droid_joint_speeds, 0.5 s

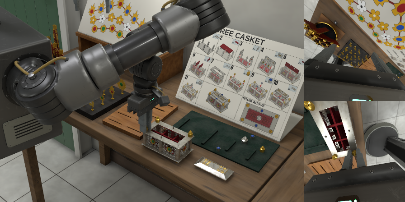R joints 116 22 -125 132 -57 3 90, 398 -181 76, 0 0 -100, -97 -22 0, 13. L joints 143 27 -143 96 -62 43 -172, 535 318 287, 0 0 -100, 64 -77 0, 110. Torso joints 622. Base. Camera -223 -975 788, 54 66 -52, 78 -63 1

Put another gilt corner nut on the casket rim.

[0.00, 0.01, 0.00, 0.01, 0.00, 0.00, 2.19, 1.00, 0.00, 0.00, 0.00, 0.00, 0.00, 0.00, 0.00, 0.00, -0.002, 0.000, 0.000, 0.000]
